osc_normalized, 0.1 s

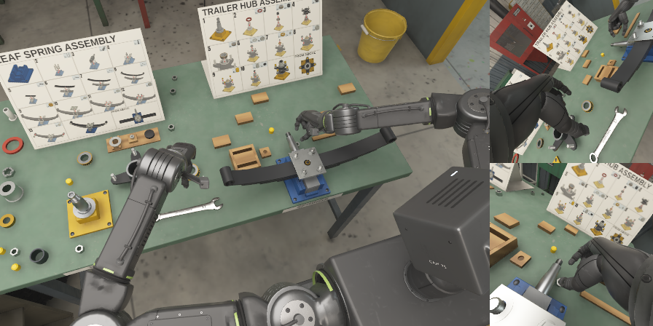R 564 -50 82, -1 28 -96, 100 3 0, 17, tips 12 19 105, 13 60 105, 6 37 62, -8 34 56, -18 33 50. L 452 310 233, 0 0 -100, -90 43 0, 45, tips 13 0 104, 13 -79 106, 6 -37 62, -8 -34 55, -18 -33 50. Base. Camera 41 323 988, 45 -17 -88, -30 -95 3

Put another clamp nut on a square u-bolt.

[0.002, -0.002, -0.049, 0.012, 0.001, -0.021, 0.58, 0.000, 0.000, 0.000, 0.000, 0.000, 0.000, 0.000, 0.000, 0.000, 0.000, 0.000, 0.000, 0.000, 0.000, 0.000, 0.000, 0.000, 0.000, 0.000, 0.000, 0.000, -0.11, 0.000, 0.000, 0.000, 0.000, 0.000, 0.000, 0.000, 0.000, 0.000, 0.000, 0.000, 0.000, 0.000, 0.000, 0.000, 0.000, 0.000, 0.000]
